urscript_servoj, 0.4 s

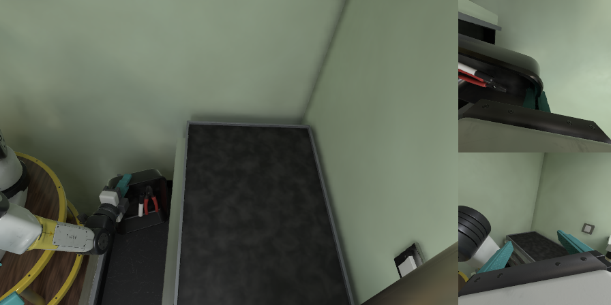R joints 5 -15 -50 128 66 88 31, 393 -278 1284, 69 72 -7, 68 -61 41, 110. L joints -63 67 -34 124 -50 56 79, 454 182 890, 19 95 -24, -5 25 97, 3. Camera 703 -448 1844, 8 62 -78, 100 -3 8
servoj([0.0947, -0.2597, -0.8747, 2.2381, 1.1534, 1.5398, 0.5462]) # right
rq_move(0) # right
servoj([-1.0909, 1.1739, -0.6018, 2.1654, -0.8751, 0.9814, 1.3771]) # left
rq_move(249) # left

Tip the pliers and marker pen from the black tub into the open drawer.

servoj([0.0940, -0.2582, -0.8756, 2.2374, 1.1537, 1.5415, 0.5455]) # right
servoj([-1.1143, 1.3257, -0.5774, 2.0616, -0.8362, 1.1791, 1.3618]) # left
rq_move(255) # left
